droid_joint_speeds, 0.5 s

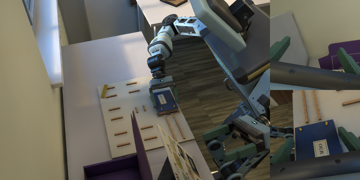R joints 79 65 -72 127 -83 44 -43, 378 -129 831, 1 76 -65, 100 -1 0, 103. L joints 49 63 42 136 -120 82 1, 430 464 1247, 99 7 -8, 3 -90 -44, 110. Torso joints 375. Base. Camera 693 872 1855, -12 -74 -66, -97 23 -8

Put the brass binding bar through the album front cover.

[0.09, 0.09, 0.08, 0.09, -0.10, -0.01, 0.33, 0.00, 0.00, 0.00, 0.00, 0.00, 0.00, 0.00, 0.00, 0.00, 0.000, 0.000, 0.000, 0.000]
